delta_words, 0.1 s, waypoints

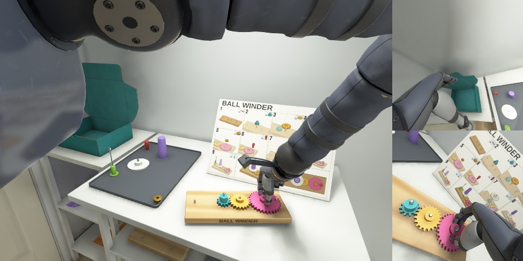R 205 426 505, -1 100 0, 9 0 100, 26, tips 15 25 124, 24 65 125, 6 66 125, -10 43 56, -22 42 51. L -323 -73 786, 0 100 0, 1 0 -100, 96, tips 15 12 123, 21 -106 124, 4 -106 125, -13 -107 122, -28 -104 102. Camera 476, 0 39 92, 100 0 0

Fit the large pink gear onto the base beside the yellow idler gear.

R up 4 near 1 tipaway 0 open 13t500493500i500509500m500509500r500499502l500498504 L right 1 down 1
